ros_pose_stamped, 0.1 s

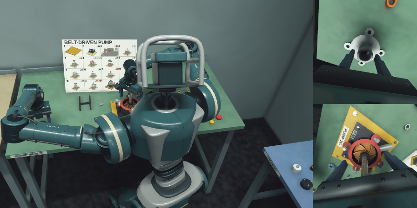R 400 -62 99, 0 0 -100, 91 41 0, 110. L 487 381 57, 0 0 -100, -16 -99 0, 59. Base. Camera -550 465 1082, 59 -44 -68, -54 -84 7
right_pose: {position: {x: 0.3996, y: -0.0620, z: 0.0987}, orientation: {x: 0.541, y: 0.841, z: 0.000, w: 0.001}}
right_gripper: {position: 0.1100}
left_pose: {position: {x: 0.4868, y: 0.3806, z: 0.0574}, orientation: {x: -0.997, y: 0.079, z: 0.001, w: 0.002}}
left_gripper: {position: 0.0586}
base: {forward: 0.0000, left: 0.0000, turn_left: 0.000}

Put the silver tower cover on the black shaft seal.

right_pose: {position: {x: 0.3995, y: -0.0620, z: 0.0986}, orientation: {x: 0.541, y: 0.841, z: 0.000, w: 0.001}}
left_pose: {position: {x: 0.4867, y: 0.3806, z: 0.0524}, orientation: {x: -0.997, y: 0.079, z: 0.001, w: 0.002}}
